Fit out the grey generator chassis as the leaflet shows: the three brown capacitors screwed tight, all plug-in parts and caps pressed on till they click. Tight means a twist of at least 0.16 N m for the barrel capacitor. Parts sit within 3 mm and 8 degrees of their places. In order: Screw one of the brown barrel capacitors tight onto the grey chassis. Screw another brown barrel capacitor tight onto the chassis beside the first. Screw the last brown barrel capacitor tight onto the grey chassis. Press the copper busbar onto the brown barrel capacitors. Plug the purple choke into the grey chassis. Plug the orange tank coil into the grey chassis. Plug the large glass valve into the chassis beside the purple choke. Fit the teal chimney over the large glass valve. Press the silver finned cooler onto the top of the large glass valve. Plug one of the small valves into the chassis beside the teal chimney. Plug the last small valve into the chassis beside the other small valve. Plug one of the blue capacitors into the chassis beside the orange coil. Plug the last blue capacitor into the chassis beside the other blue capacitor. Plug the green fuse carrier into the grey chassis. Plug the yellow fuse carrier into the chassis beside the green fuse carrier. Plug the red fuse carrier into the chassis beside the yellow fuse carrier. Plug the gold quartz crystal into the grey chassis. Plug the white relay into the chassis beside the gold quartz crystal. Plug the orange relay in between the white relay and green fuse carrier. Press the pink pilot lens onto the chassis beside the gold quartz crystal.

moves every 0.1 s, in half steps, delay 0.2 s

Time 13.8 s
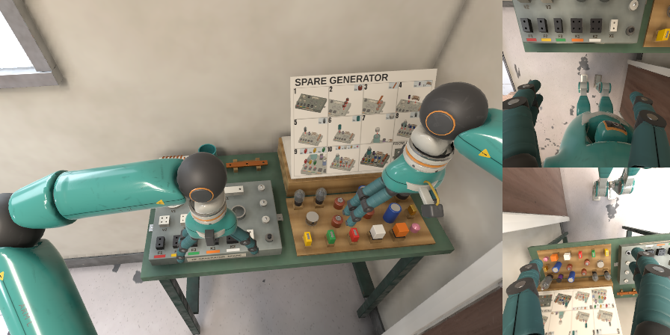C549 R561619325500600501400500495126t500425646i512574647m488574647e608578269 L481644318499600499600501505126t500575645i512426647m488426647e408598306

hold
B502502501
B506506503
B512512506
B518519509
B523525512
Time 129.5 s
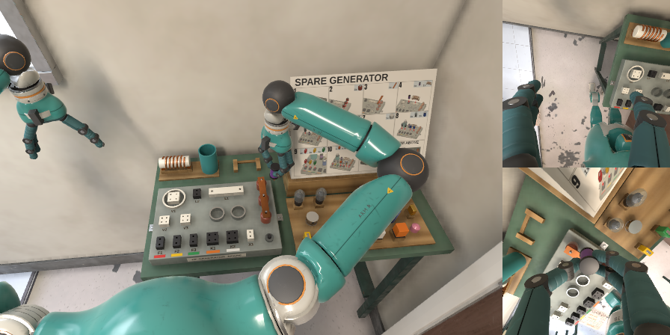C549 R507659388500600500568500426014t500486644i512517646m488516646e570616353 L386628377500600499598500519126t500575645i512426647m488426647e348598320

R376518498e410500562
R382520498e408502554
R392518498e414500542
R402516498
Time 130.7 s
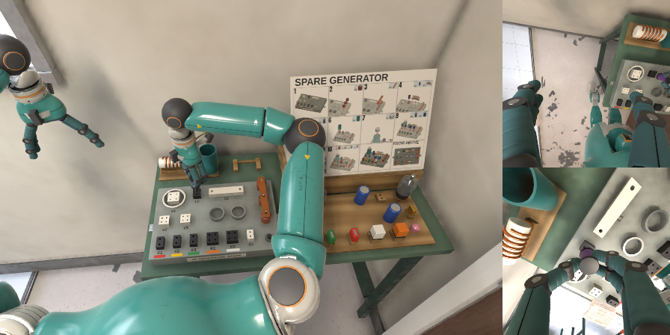C549 R455670388499600500567500426014t500486644i512516646m488516646e528618374 L386628377500600499598500519126t500575645i512426647m488426647e348598320

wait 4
R500502500
R500506500498500498500
R498510500496500494500
R498512500496500494500
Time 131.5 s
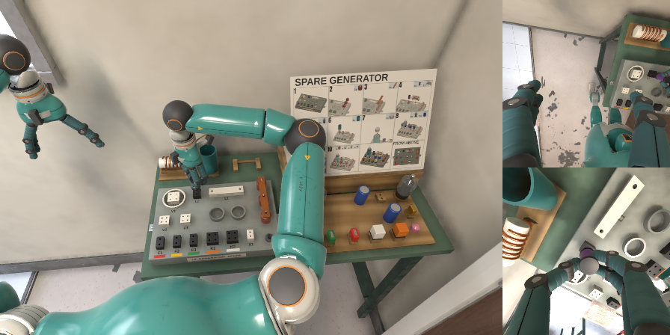C549 R455671388499600500568501426014t500485644i512516646m488516646e528619374 L386628377500600499598500519126t500575645i512426647m488426647e348598320

R498512500
R500512500498500500500
R500510500
R500510500
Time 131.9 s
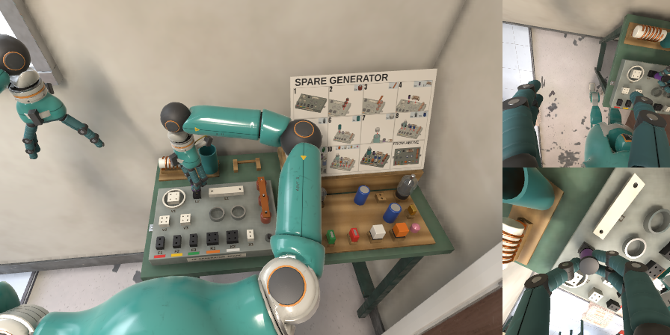C549 R455674388502600497567497426014t500485644i512516646m488516646e526621375 L386628377500600499598500519126t500575645i512426647m488426647e348598320

R500512500
R500512500
R500510500
R500510500
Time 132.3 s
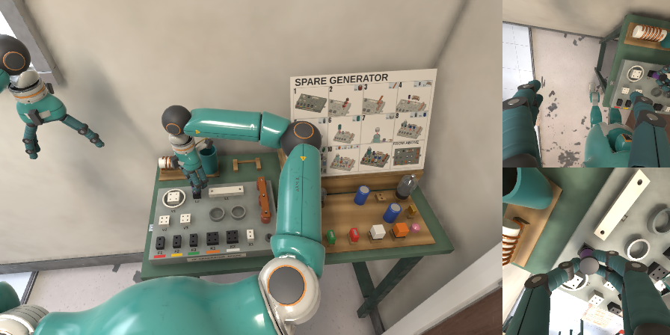C549 R455676388502600497567496426014t500485644i512516646m488516646e526622375 L386628377500600499598500519126t500575645i512426647m488426647e348598320

R500514500
R500520500
R500524500
R500526500t500530482i500474488m500475489
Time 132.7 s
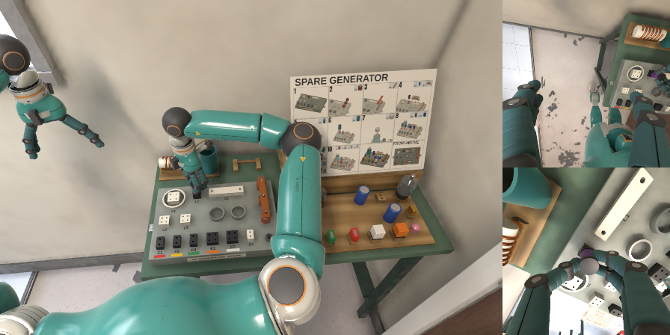C549 R455677388502600497567497426013t500486644i512516646m488516646e526622375 L386628377500600499598500519126t500575645i512426647m488426647e348598320

hold
R502524500
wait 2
Rt500519491i500484494m500484494
R502522500t500503499i500497500m500497500
Rt500499500i500501500m500501500
R502516500t500498500i500502500m500502500
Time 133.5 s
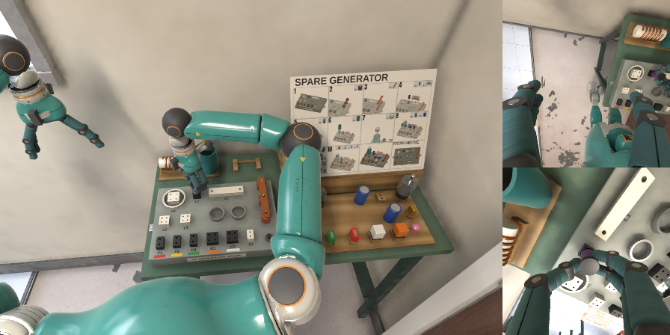C549 R455678388502600497567497426014t500486644i512517646m488517646e526623375 L386628377500600499598500519126t500575645i512426647m488426647e348598320

R502496500t500497500i500503500m500503500
R500470500t500494500i500506500m500506500
R496448506502504500500t500483501i500514500m500516500
R490440516502510500500t500484501i500513500m500514500
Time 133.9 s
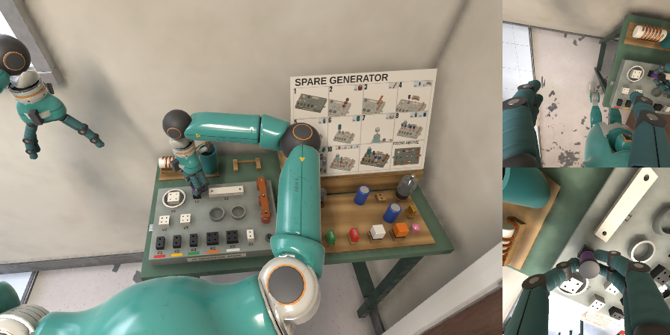C549 R455678388502600497567496426021t500482644i512520646m488520646e526622375 L386628378500600499598500519126t500575645i512426647m488426647e348598320

R470456544502524500500e462472496
R450482570502540500500
R444508578502546500500i500502500
R446528576504546502500
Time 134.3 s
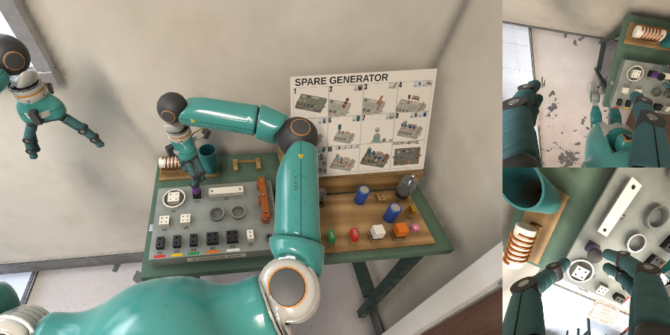C549 R452668393502600498560497420049t500466645i512533646m488533646e522618375 L386628377500600499598500519126t500575645i512426647m488426647e348598320

R452534568504540502500
R458532560504536502500
R464526550504530502500
R472522540502524500500
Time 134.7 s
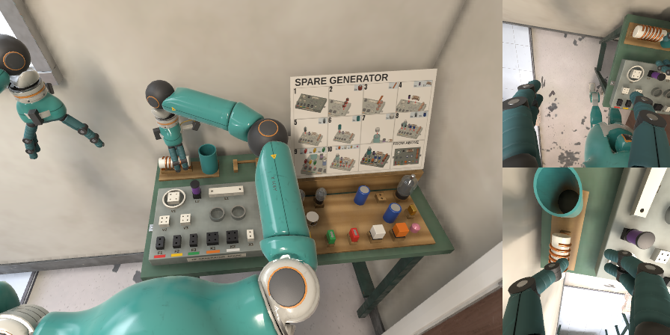C549 R440672411500600498528498404052t500465645i512534646m488535646e502622375 L386628377500600499598500519126t500575645i512426647m488426647e348598320

R478518530502518500500
R484512522502512500500
R492506512
hold
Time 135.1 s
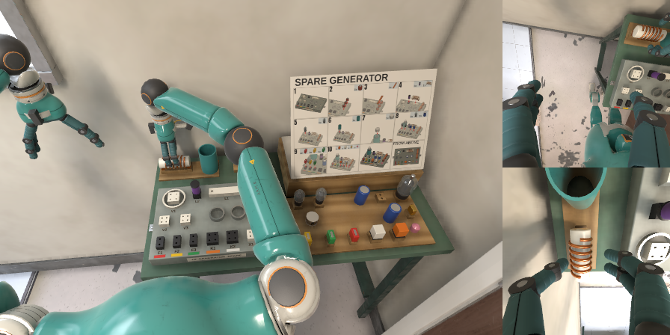C549 R434676418500600499512499401052t500465645i512534646m488535646e493624373 L386628377500600499598500519126t500575645i512426647m488426647e348598320

hold
hold
hold
hold
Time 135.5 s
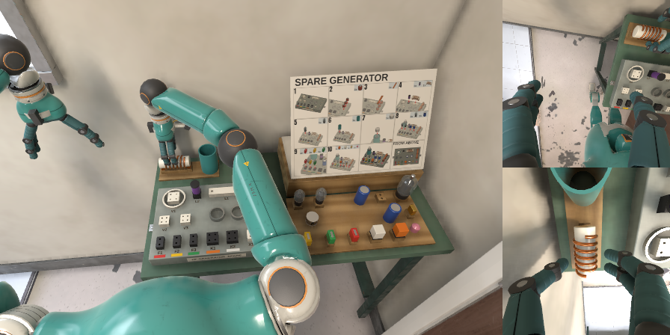C549 R433677420500600499510499401052t500465645i512534646m488535646e490625372 L386628377500600499598500519126t500575645i512426647m488426647e348598320

R500520500502502502500
R498538500
R500536502500502502500
R498524502
R500512500
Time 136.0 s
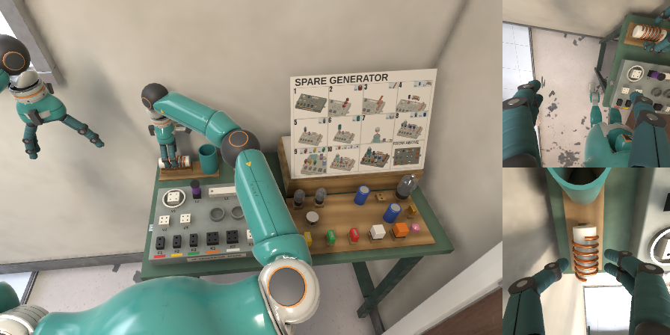C549 R433681420499600500509500400052t500465645i512534646m488535646e492627373 L386628377500600499598500519126t500575645i512426647m488426647e348598320

hold
hold
Rt500504500i500496500m500496500
Rt500511500i500489500m500489500
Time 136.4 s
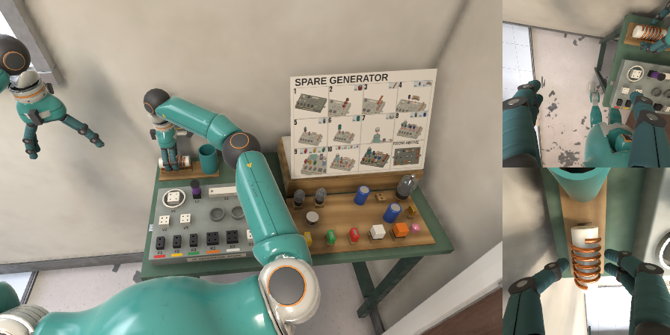C549 R433684420498600500509500400052t500465645i512534646m488535646e492629374 L386628377500600499598500519126t500575645i512426647m488426647e348598320

Rt500508499i500494500m500494500
Rt500501500i500498500m500499500
Rt500507498i500494499m500495499
Rt500521493i500483495m500484496
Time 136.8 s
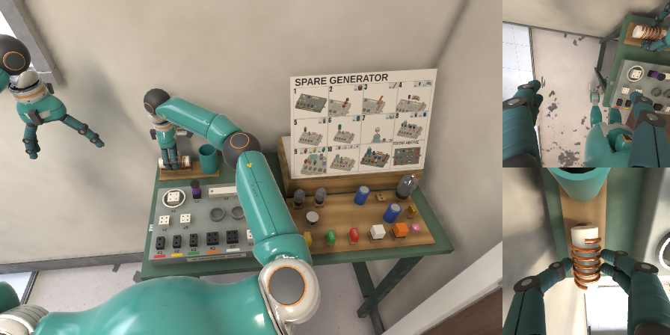C549 R433684420498600500509500400041t500471645i512529647m488529646e492629374 L386628377500600499598500519126t500575645i512426647m488426647e348598320

Rt500533486i500474491m500475492
Rt500533485i500473490m500474491
R500498500t500533485i500473490m500474491
R500484500i500472490
R502464500m500473491
R506444496
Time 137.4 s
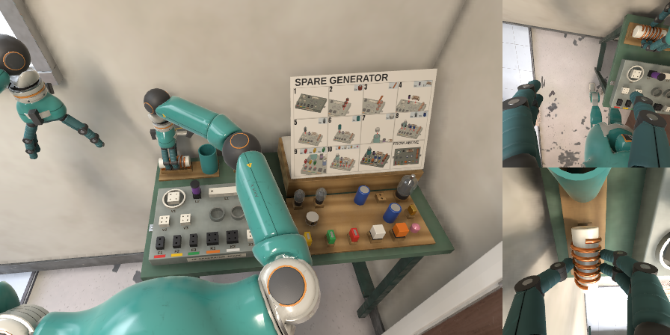C549 R433684420498600500509500400036t500474644i512527646m488527646e492629374 L386628377500600499598500519126t500575645i512426647m488426647e348598320

R514430492
R526418482
R542414472
R566430458
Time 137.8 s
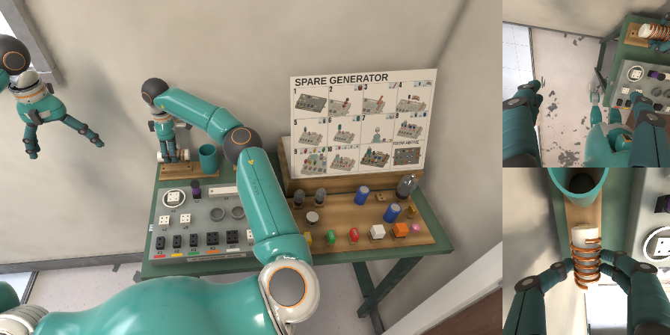C549 R435672419498600500509500400036t500474644i512527646m488527646e496620373 L386628377500600499598500519126t500575645i512426647m488426647e348598320

R584452446
R594480438
R598502434
R594512436
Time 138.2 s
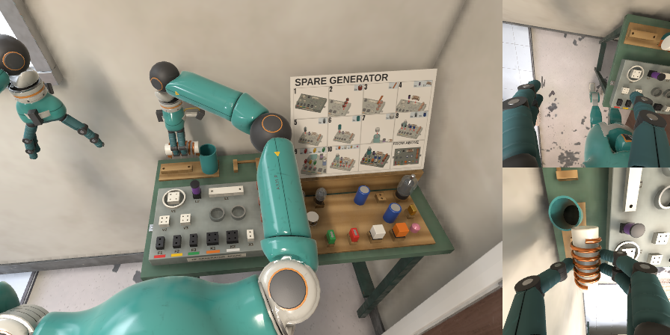C549 R450658409498600501509501400036t500474644i512527646m488527646e519613374 L386628378500600499598500519126t500575645i512426647m488426647e348598320

R586514442498500498500
R572520452e580498476
R558530460
R540534472
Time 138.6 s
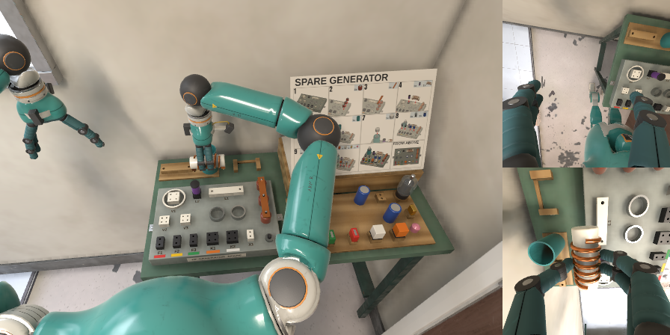C549 R470661395499600501509501400036t500474644i512527646m488527646e541614369 L386628377500600499598500519126t500575645i512426647m488426647e348598320

R526538482
R514534490
R504526496498500500500
R500512500
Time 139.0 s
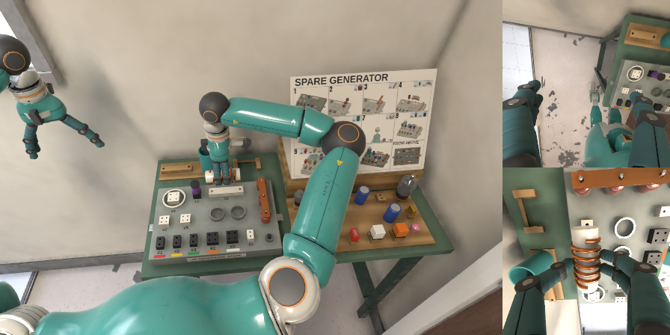C549 R478669389499600501509501400036t500474644i512527646m488527646e549616367 L386628377500600499598500519126t500575645i512426647m488426647e348598320

hold
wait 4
R500500500
R500504500
R500508500500500502500
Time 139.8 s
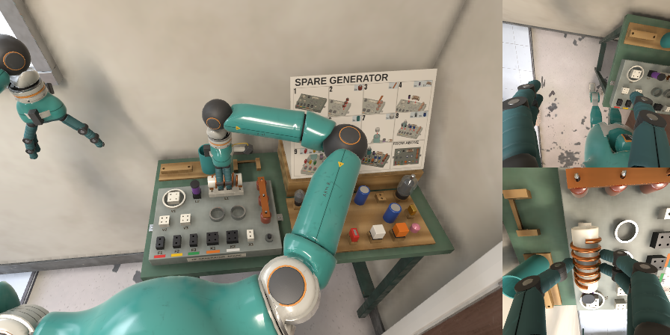C549 R478672389499600500509500400036t500474644i512527646m488527646e549617367 L386628377500600499598500519126t500575645i512426647m488426647e348598320

R500508500
R500508500
R500510500
R500510500
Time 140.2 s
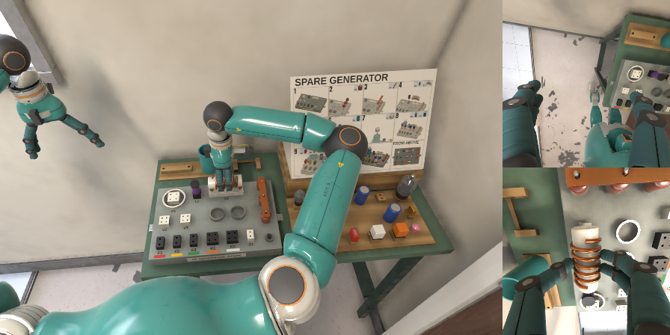C549 R478673389498600500509500400036t500474644i512527646m488527646e550618367 L386628378500600499598500519126t500575645i512426647m488426647e348598320

R500510500
R500510500
R500510500
R500510500
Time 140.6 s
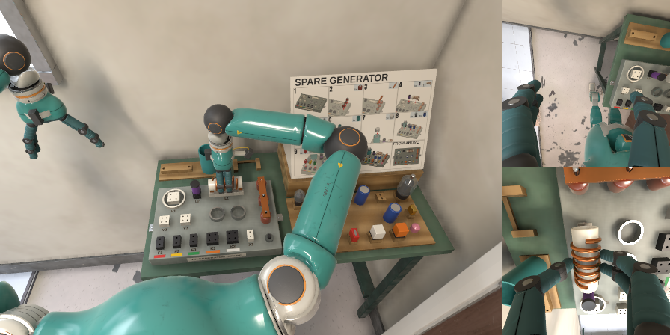C549 R478676389498600500509500400036t500474644i512527646m488527646e550619368 L386628378500600499598500519126t500575645i512426647m488426647e348598320

R500516500
R500520500
R500524500
R500528500
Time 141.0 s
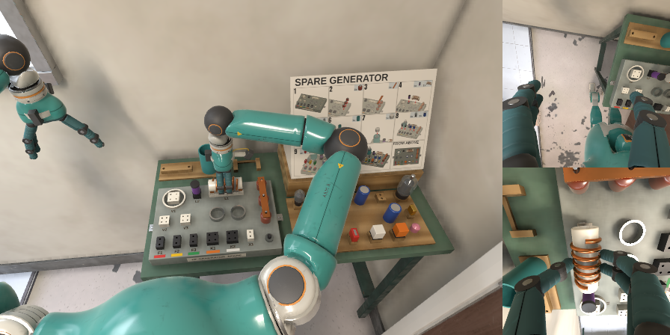C549 R478676389498600500509500400036t500474644i512527646m488527646e550620368 L386628377500600499598500519126t500575645i512426647m488426647e348598320

R500532500
R500534500
R500500502
hold
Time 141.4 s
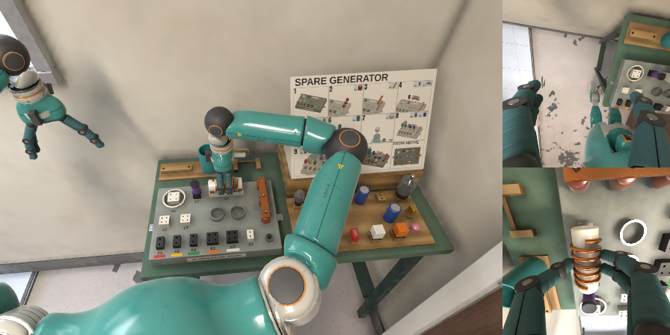C549 R478677390497600501509501400036t500474644i512527646m488527646e550620368 L386628377500600499598500519126t500575645i512426647m488426647e348598320

hold
R500502500
R500502500502500500500
hold
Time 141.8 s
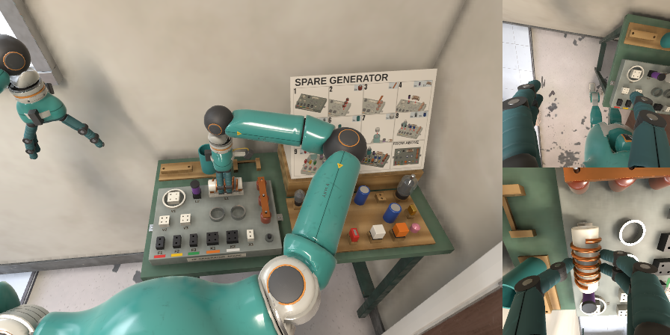C549 R478676390498600500509500400036t500474644i512527646m488527646e550620368 L386628377500600499598500519126t500575645i512426647m488426647e348598320

Rt500517494i500486496m500486496
Rt500499500i500499500m500499500
R500500500t500499500i500501500m500501500
Rt500498500i500502500m500503500
R500490500t500497500i500503500m500504500
R500474500t500494500i500506500m500506500
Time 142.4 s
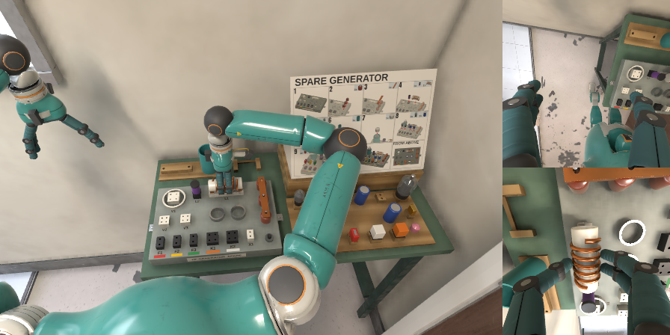C549 R478676389498600500509500400040t500471645i512529646m488529646e550620368 L386628377500600499598500519126t500575645i512426647m488426647e348598320

R510460500t500493500
R526452498t500495501
R552456498500498500500
R580472500500494500500
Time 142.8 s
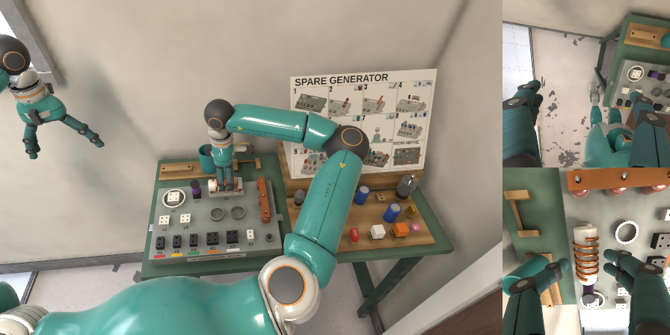C549 R479670389498600500509501400051t500465645i512534646m488534646e550618367 L386628377500600499598500519126t500575645i512426647m488426647e348598320

R604484502500494498500
R618486502500494498500
R624486502498492500500e580496426
R626486500498492500500
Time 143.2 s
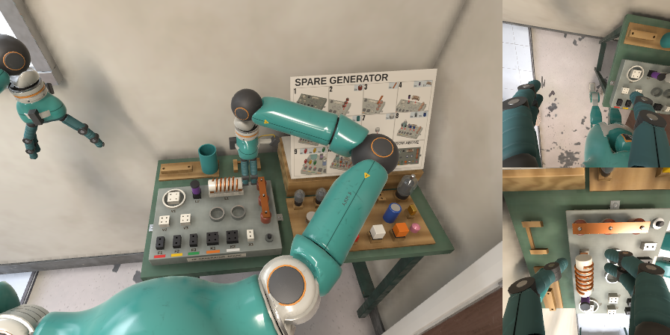C549 R502664389498600501513501401054t500464645i512535646m488535646e567617355 L386628377500600499598500519126t500575645i512426647m488426647e348598320

R626486500500494498500
R626488502500494498500
R626494502500492498500
R626500502500492498500
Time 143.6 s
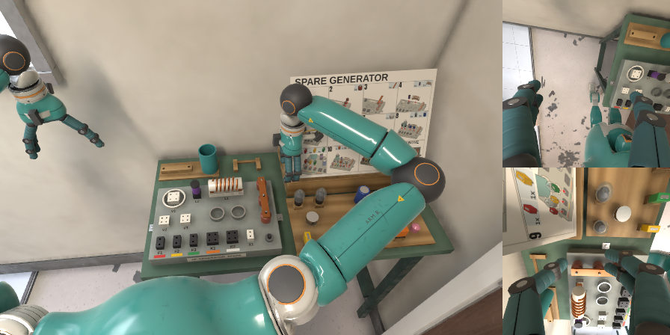C549 R530661389498600501518501402054t500464645i512535646m488535646e582617338 L386628377500600499598500519126t500575645i512426647m488426647e348598320

R626504502500494500500
R626506502500494500500
R626508502500492498500
R626508502500492498500
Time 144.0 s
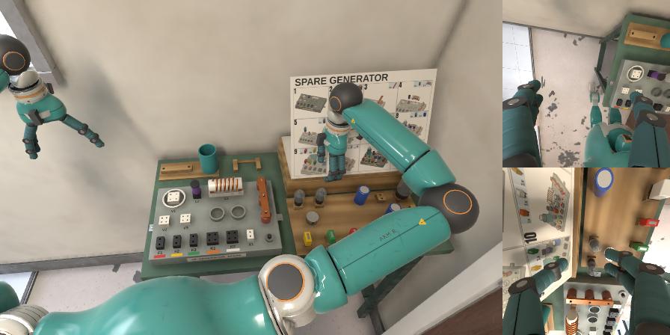C549 R558661390498600501523501403054t500464645i512535646m488535646e589617323 L386628377500600499598500519126t500575645i512426647m488426647e348598320

R624506502502494498500e510506470
R620506502502494498500
R612506502500494498500
R602506502500494498500
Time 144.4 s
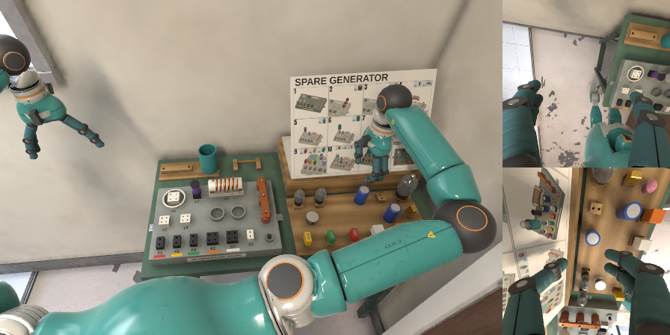C549 R585662390499600502528502404054t500464645i512535646m488535646e591618316 L386628377500600499598500519126t500575645i512426647m488426647e348598320

R590506502500494498500
R578506502500494498500
R564504502
R554502500502498498500
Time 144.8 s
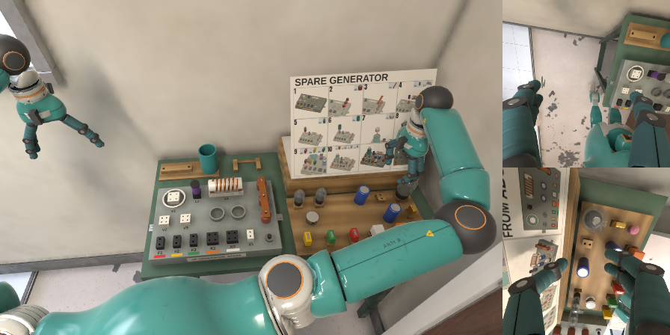C549 R604664390499600501532501405054t500464645i512535646m488535646e591618317 L386628377500600499598500519126t500575645i512426647m488426647e348598320

R542502500
R530502502500498500500
R516502502500498500500
R506500500
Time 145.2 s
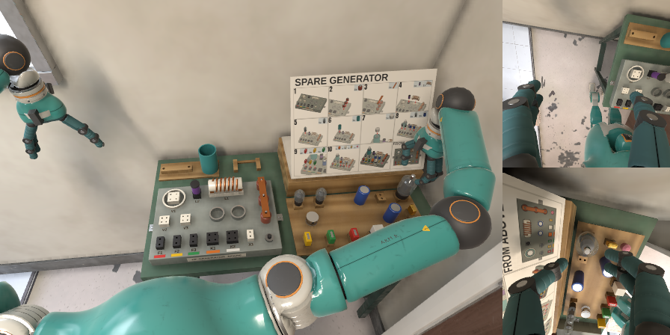C549 R615664390500600502534502406054t500464645i512535646m488535646e590618320 L386628377500600499598500519126t500575645i512426647m488426647e348598320

hold
hold
hold
hold
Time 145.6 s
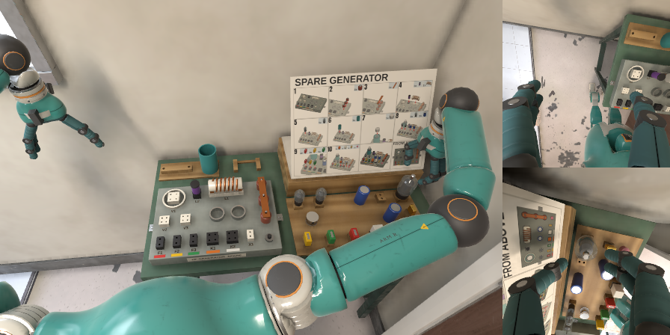C549 R616664390500600502534502406054t500464645i512535646m488535646e590619321 L386628377500600499598500519126t500575645i512426647m488426647e348598320

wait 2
R502524504
R502548506
R502556504498500500500
R500550500
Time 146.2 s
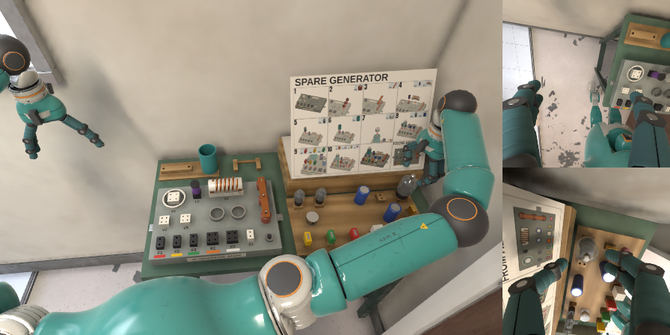C549 R616669391500600502534502406054t500464645i512535646m488535646e590619321 L386628377500600499598500519126t500575645i512426647m488426647e348598320

R500538500
R500524500
hold
hold
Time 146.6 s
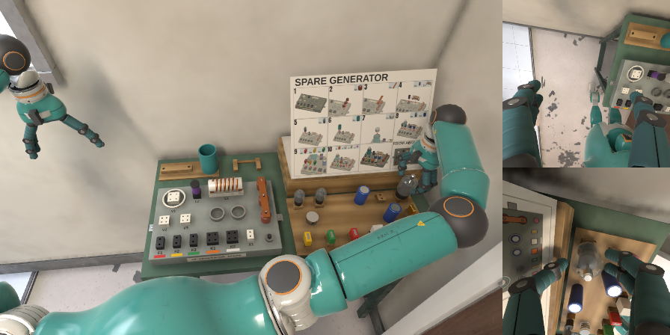C549 R617677391500600501534501406054t500464645i512535646m488535646e590620321 L386628377500600499598500519126t500575645i512426647m488426647e348598320

R500500500t500499500
Rt500498500
Rt500504500i500496500m500496500
Rt500510500i500489500m500489500
Rt500509498i500494499m500494499
Rt500521494i500485497m500485497
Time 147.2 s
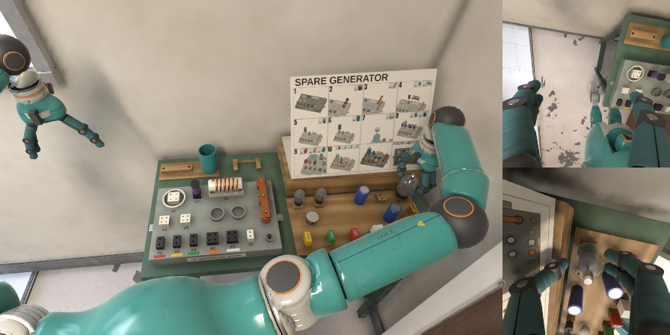C549 R616678391500600501534501406046t500468645i512531646m488531646e590620321 L386628377500600499598500519126t500575645i512426647m488426647e348598320

Rt500530488i500478493m500477493
Rt500531486i500475491m500474491
R500498500t500532486i500473491m500472491
R500482500m500472490
R496464500
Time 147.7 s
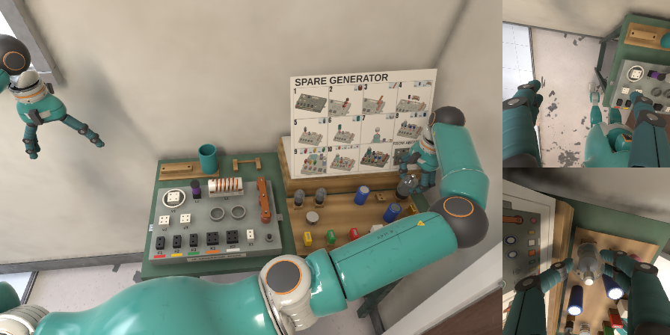C549 R616678391500600501534501406035t500475644i512527646m488528646e590620321 L386628377500600499598500519126t500575645i512426647m488426647e348598320

R480454500
R462450498
R438450496
R416450496
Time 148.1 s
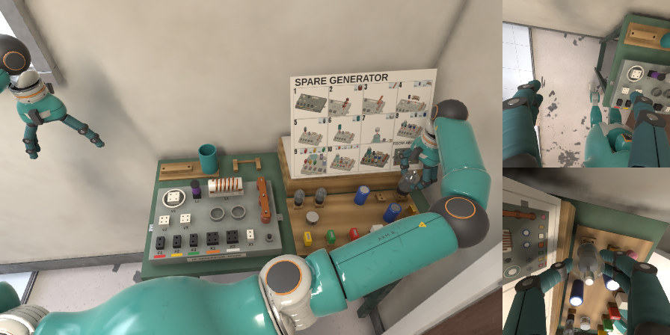C549 R613670391500600501534501406035t500475644i512526646m488528646e590619319 L386628377500600499598500519126t500575645i512426647m488426647e348598320

R400452496
R390454494e502502498
R382466494
R378476496
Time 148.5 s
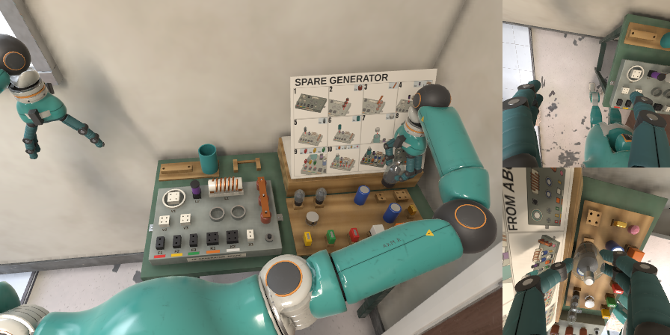C549 R594660390500600501534501406035t500475644i512526646m488528646e591618317 L386628377500600499598500519126t500575645i512426647m488426647e348598320

R376484494
R376486496
R376486496
R374486494
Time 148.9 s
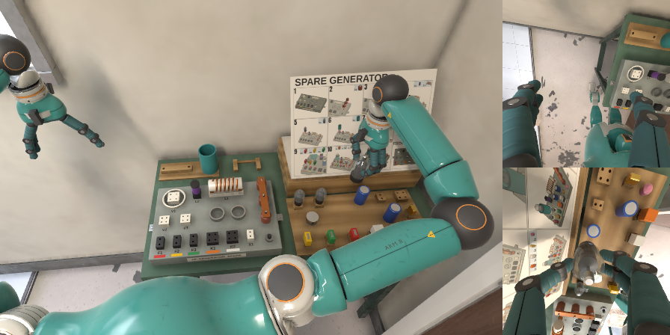C549 R568655389500600501534501406035t500475644i512526646m488528646e589617321 L386628377500600499598500519126t500575645i512426647m488426647e348598320

R374488494
R376488494500500500500e466492564
R376488496e456484568
R376488496
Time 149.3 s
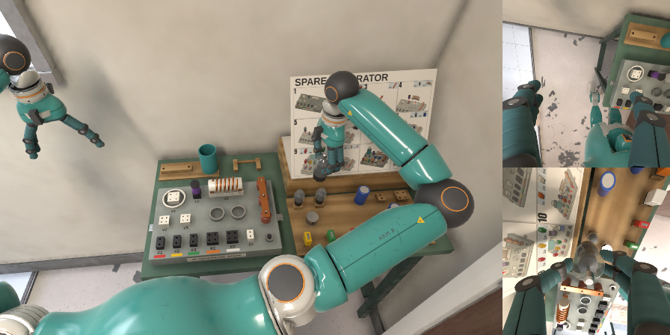C549 R543653388500600501534501406035t500475644i512526646m488528646e586617331 L386628377500600499598500519126t500575645i512426647m488426647e348598320

R376488494
R376488494
R376488494
R376490494
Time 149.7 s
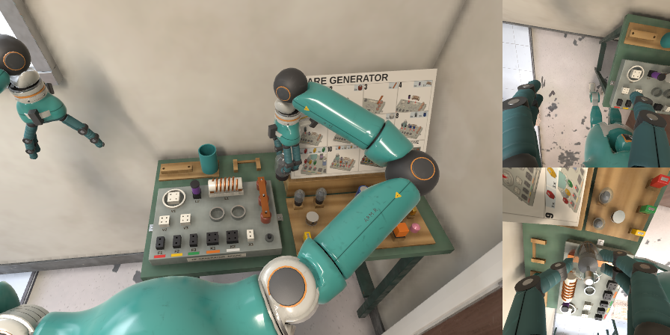C549 R513650387500600501534501406035t500475644i512526646m488528646e570613350 L386628377500600499598500519126t500575645i512426647m488426647e348598320

R374492494e408480558
R376496494e404480550
R376498494e398484544
R376500494e396488536
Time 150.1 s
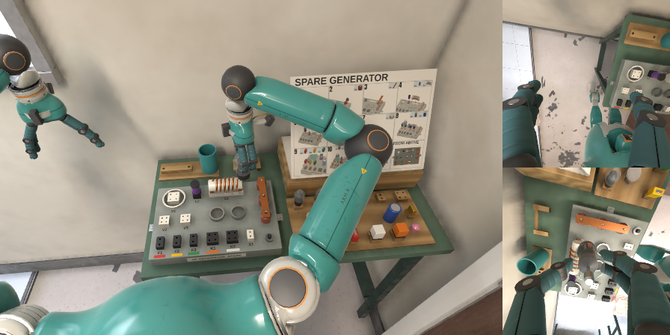C549 R485648386500600500534500406035t500475644i512526646m488528646e550609364 L386628378500600499598500519126t500575645i512426647m488426647e348598320

R380502494
R388506494
R404518494
R422530496500500502500
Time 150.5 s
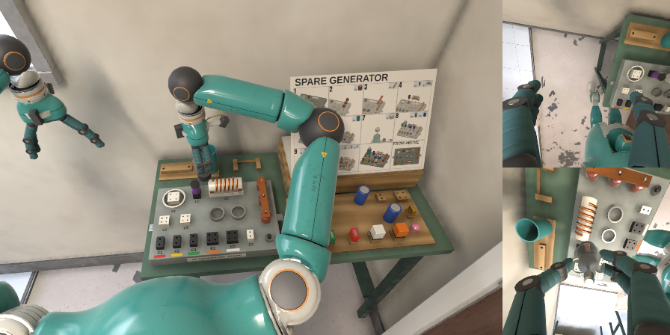C549 R458648385500600500534500406035t500475644i512526646m488528646e526607371 L386628378500600499598500519126t500575645i512426647m488426647e348598320

R444544498
R462554498
R476550500
R480540498
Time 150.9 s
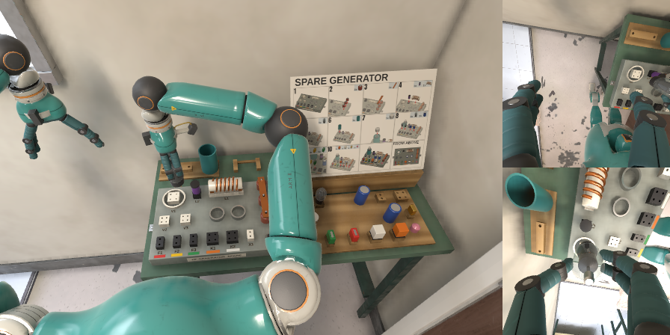C549 R443656384499600500534500406035t500475644i512526646m488528646e515611373 L386628377500600499598500519126t500575645i512426647m488426647e348598320

R486528500
R490520498
R496510500
hold
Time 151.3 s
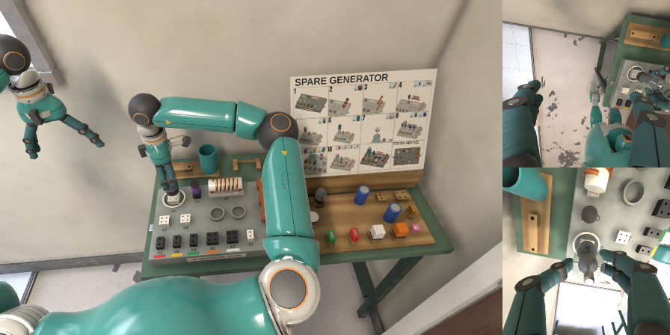C549 R439664384499600500534500406035t500475644i512526646m488528646e512614374 L386628377500600499598500519126t500575645i512426647m488426647e348598320

R500498500
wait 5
R500502502
R500506502496500500500
R500510502
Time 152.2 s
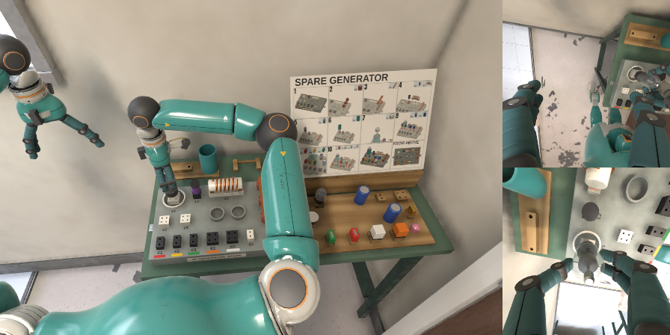C549 R438665384499600500534500406035t500475644i512526646m488528646e512615374 L386628377500600499598500519126t500575645i512426647m488426647e348598320

R500510502
R500510500
R500510498
R500510500
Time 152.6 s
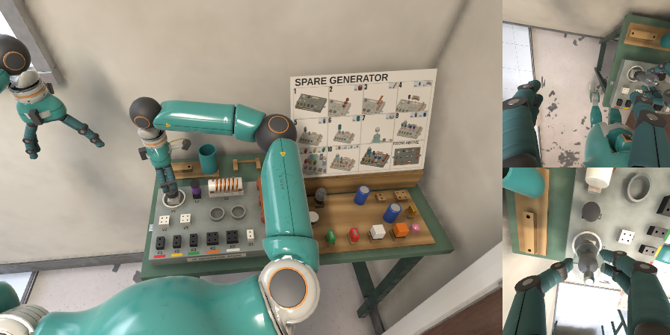C549 R438667384499600498534498406035t500475644i512526646m488528646e512616374 L386628378500600499598500519126t500575645i512426647m488426647e348598320

R500514500
R500516500
R502518500
R502518500
